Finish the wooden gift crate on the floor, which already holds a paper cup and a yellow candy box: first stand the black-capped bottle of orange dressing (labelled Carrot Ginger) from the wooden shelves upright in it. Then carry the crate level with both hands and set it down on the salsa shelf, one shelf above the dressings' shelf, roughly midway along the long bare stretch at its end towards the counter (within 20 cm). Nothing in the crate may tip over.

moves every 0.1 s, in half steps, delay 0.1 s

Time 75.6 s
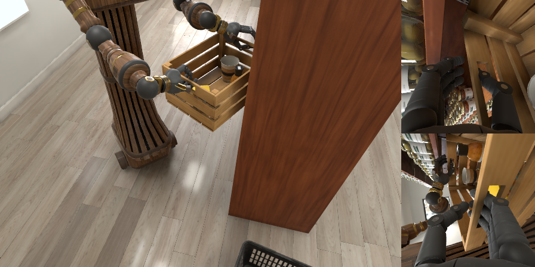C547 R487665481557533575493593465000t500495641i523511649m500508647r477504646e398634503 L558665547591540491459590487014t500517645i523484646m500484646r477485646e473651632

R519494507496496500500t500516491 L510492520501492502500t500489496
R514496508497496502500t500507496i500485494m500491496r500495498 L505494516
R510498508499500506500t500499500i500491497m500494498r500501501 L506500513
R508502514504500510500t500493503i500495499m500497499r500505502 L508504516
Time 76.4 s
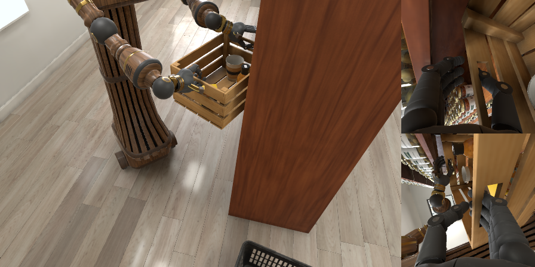C547 R495668488552533579480594474000t500493643i523508648m500509648r477510648e406625499 L564669555591541494459590486014t500517645i523484646m500484646r477485646e482645640

R510498520512500516500t500517491i500484493m500487494r500484493 L507498526
R506496517510500513500t500518490i500485493m500486494r500482492 L505496523
R504494514506500510500t500512494i500491496m500489495r500485494 L502496518
R501494509t500503498i500498499m500492497r500491497 L498494513t500491497
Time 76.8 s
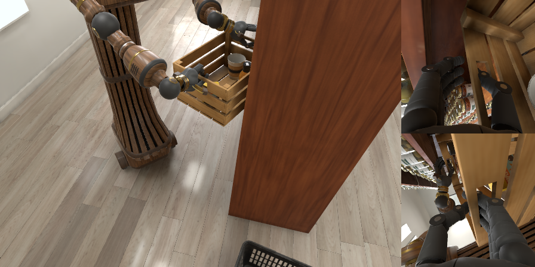C547 R497669491549531582470594483000t500499640i523497643m500509647r477507646e409620497 L567669559591541494459590486012t500515644i523484646m500484646r477485646e486641644

R498492504499498503500t500496502i500503502m500495499r500495499 L496494509
Rt500493502i500504502m500497499r500497499 Lt500492497
Rt500494502
Rm500498499 Lt500493497
